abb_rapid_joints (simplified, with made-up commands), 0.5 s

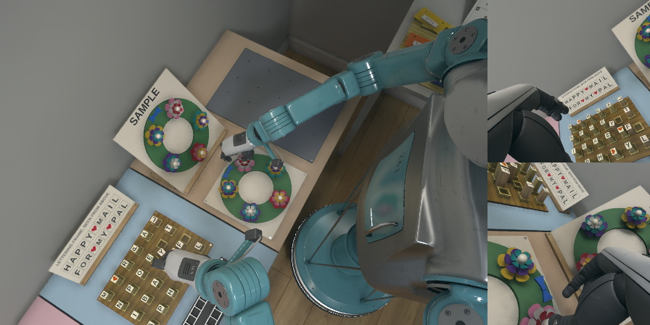R joints 31 20 -50 96 12 -67 37, 482 -82 53, 0 1 -100, 97 26 0, 15, tips 15 26 123, 15 68 125, 6 44 74. L joints 64 57 -51 124 52 -90 55, 472 250 303, 0 0 -100, -100 0 0, 96, tips 15 12 123, 21 -106 124, 4 -106 125. Torso joints 390. Base. Camera 344 286 1092, 11 -33 -94, -97 -25 -2
T_ROB_R: MoveAbsJ [30.6,20.3,-49.7,96.0,12.2,-67.5,36.9], v10, fine, tool0;
T_ROB_R: g_MoveTo 15.4;
T_ROB_R: Set_thumb [15.3,25.6,123.4];
T_ROB_R: Set_index [15.3,68.1,125.4];
T_ROB_R: Set_middle [5.9,43.9,74.2];
T_ROB_L: MoveAbsJ [63.9,56.5,-50.9,123.7,51.9,-89.5,55.0], v10, fine, tool0;
T_ROB_L: g_MoveTo 96.0;
T_ROB_L: Set_thumb [15.2,12.0,123.1];
T_ROB_L: Set_index [21.2,-105.7,124.2];
T_ROB_L: Set_middle [4.1,-106.2,125.3];
Set_torso [390.1];
Set_base [0.0,0.0,0.0];

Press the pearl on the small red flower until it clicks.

T_ROB_R: MoveAbsJ [30.7,20.4,-49.5,96.8,12.0,-68.2,37.0], v10, fine, tool0;
T_ROB_R: g_MoveTo 15.8;
T_ROB_R: Set_thumb [15.4,25.5,124.7];
T_ROB_R: Set_index [14.8,68.1,125.4];
T_ROB_R: Set_middle [5.7,43.8,74.3];
T_ROB_L: MoveAbsJ [64.0,56.5,-50.9,123.7,52.0,-89.6,55.0], v10, fine, tool0;
